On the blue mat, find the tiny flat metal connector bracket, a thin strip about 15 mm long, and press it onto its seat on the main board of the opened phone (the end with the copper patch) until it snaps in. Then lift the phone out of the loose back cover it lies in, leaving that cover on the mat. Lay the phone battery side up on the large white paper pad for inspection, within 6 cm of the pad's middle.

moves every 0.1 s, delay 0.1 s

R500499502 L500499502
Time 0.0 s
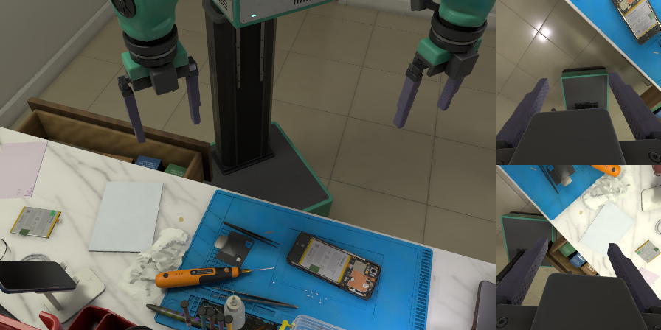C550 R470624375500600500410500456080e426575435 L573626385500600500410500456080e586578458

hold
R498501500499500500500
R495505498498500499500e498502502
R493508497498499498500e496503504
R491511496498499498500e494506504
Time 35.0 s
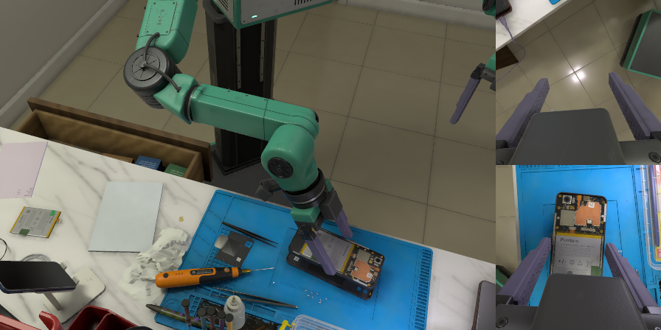C550 R543676349544587477453500412072e460627411 L606644392490599490428500569080e610590473

hold
hold
R501499501
hold
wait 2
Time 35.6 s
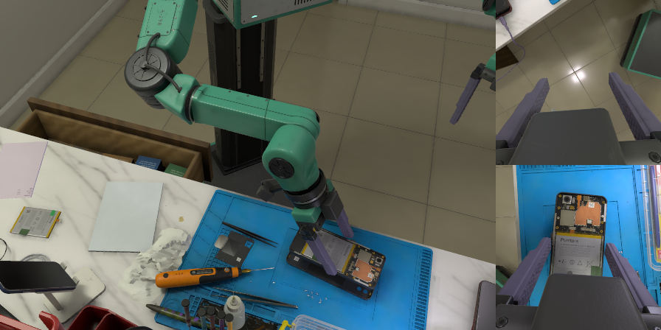C550 R544676349544587477453500412072e460627411 L606644392490599490428500569080e610590473

R492495503500502500500
R483492506500505500500e483495503
R471488509500509500500
R461486511500513500500
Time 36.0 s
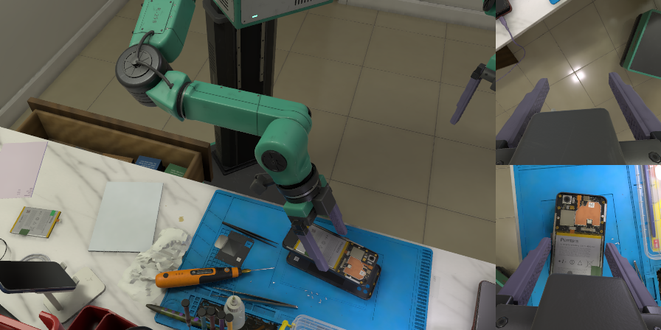C550 R537673350542587473446500416072e452625413 L606644392490599490428499569080e610590473

R455488513500515500500 L499499502
R452491513500516500500
R450495513500516500500
R449498514500516500500
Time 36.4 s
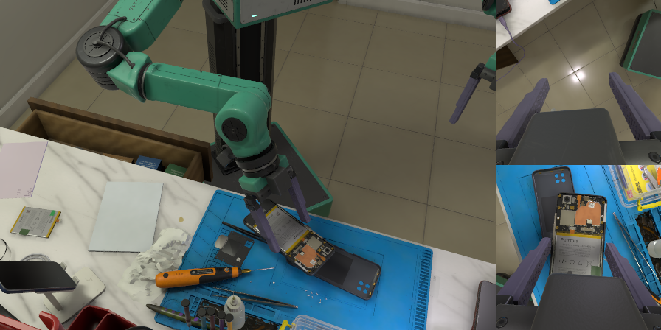C550 R516670356534586463427500431072e434620421 L606644392490599490428499569080e610590473

R449499515501517500500
R448499515501517500500
R448499514500517500500
R449499514500517501500
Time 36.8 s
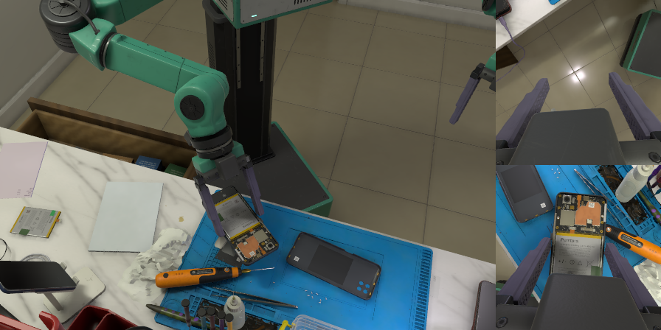C550 R493670361525586456412501452072e420605433 L606644392490599490428500569080e610590473

R449499515501516501500
R449499515500516500500e490465528
R449499515500517500500
R449499515500517500500
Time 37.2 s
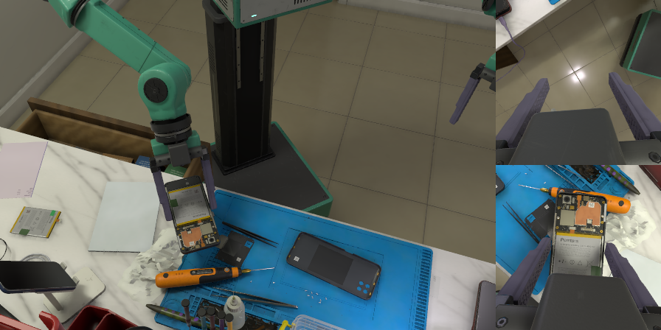C550 R470670367512586451403501476072e415588446 L606644392490599490428500569080e610590473

R451502515500515501500
R453506515500513501500
R457512514501510500500
R462518512501508500500
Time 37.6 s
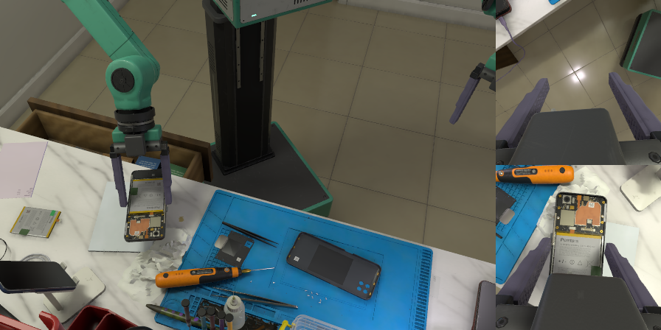C550 R449673373503587450400501496072e415580456 L606644392490599490428500569080e610590473

R472522509500505501500
R481523506500503501500
R491519504
R498514503
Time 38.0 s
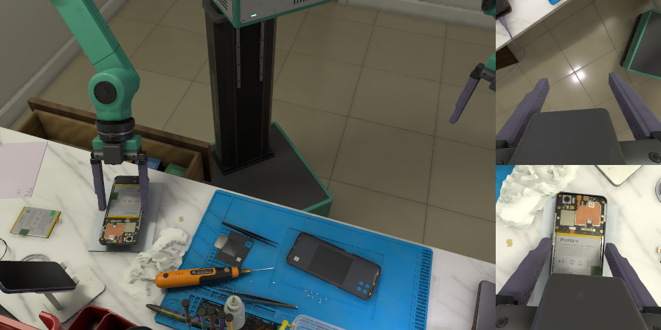C550 R440683376499587450400500501072e413584456 L605644392490599490428500569080e610590473

R501509502
R500504501
R500501502
R500500502
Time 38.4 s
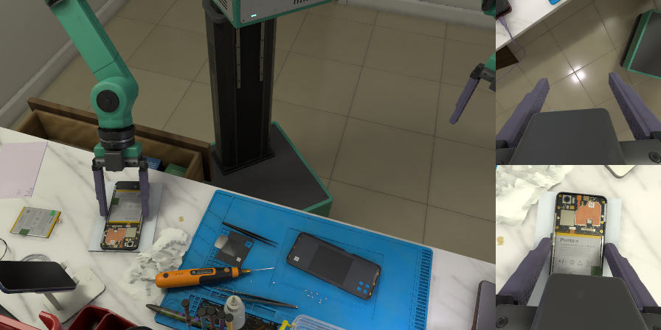C550 R440686376499587450400500501072e413586455 L606644392490599490428500569080e610590473

hold
hold
hold
R500499501
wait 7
R500499501500500500510
hold
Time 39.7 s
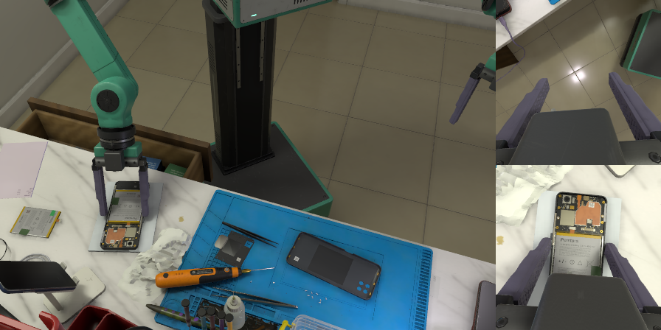C550 R440686376499587451400500501072e413586455 L606644392490599490428500569080e610590473

hold
hold
R501498501
R501495501
R500490501499500500500
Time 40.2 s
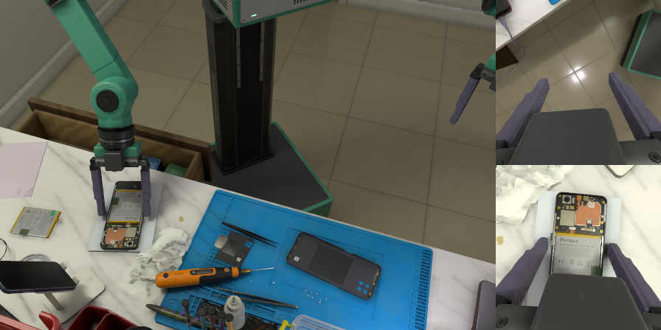C550 R440686376499587451400500501080e413585455 L606644392490599490428500569080e610590473

R501480501
R501469501
R500461502
R501458502
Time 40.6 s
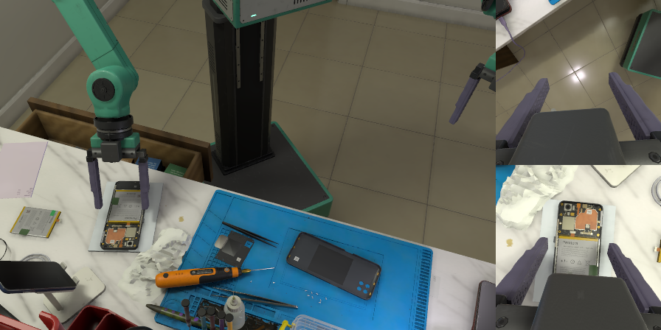C550 R440676376499587450400500501080e416576460 L606644392490599490428500569080e610590473

R501466501
R501478500
R500490500
R500497501
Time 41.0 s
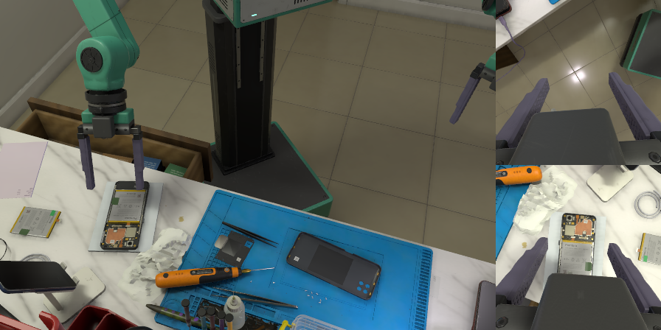C550 R440663376499587450400500501080e420568463 L606644392490599490428500569080e610590473

hold
hold
hold
R500499501
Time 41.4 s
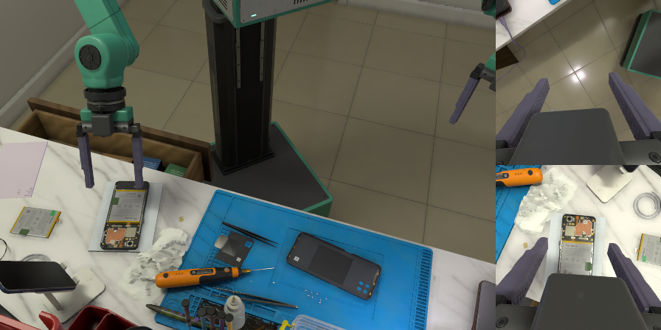C550 R440663376499587450400500501080e420568463 L606644392490599490428500569080e610590473

hold
hold
hold
hold
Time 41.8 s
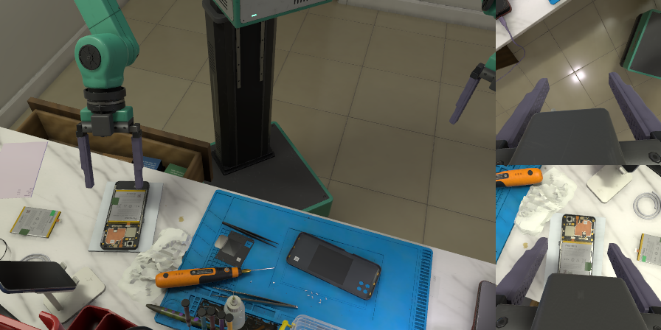C550 R440663376499587450400500501080e420568463 L606644392490599490428500569080e610590473

hold
